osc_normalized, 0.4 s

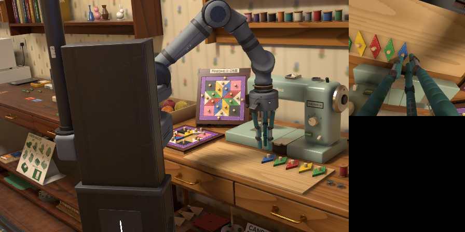R 326 -379 827, 0 0 -100, -42 91 0, 22. Base. Camera -1140 -462 1376, 93 26 -28, 25 -97 -8

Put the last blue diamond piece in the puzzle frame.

[-0.036, -0.068, -0.064, 0.000, 0.000, 0.000, 0.66, 0.000, 0.000, 0.000]
